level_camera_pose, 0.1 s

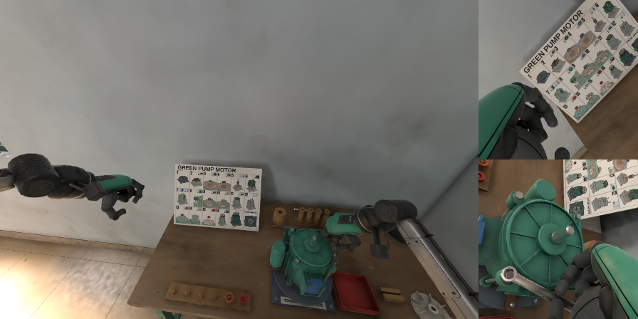R 306 528 309, 23 97 -4, -78 21 58, 0, tips 18 34 106, 19 54 108, 6 45 63, -10 43 56, -22 42 51. L -305 384 334, 0 100 0, -32 0 -95, 15, tips 17 -26 106, 18 -68 108, 6 -44 74, -10 -40 66, -21 -39 59. Base. Camera 755, 0 55 83, 100 0 0
R577632327523597496422521558000t500500500i500500500m500500500r500500500l500500500 L424596334500600500468500405015t500500500i500500500m500500500r500500500l500500500 B500500500

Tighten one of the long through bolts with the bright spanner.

Rt500506496i501495497 Lt500500501
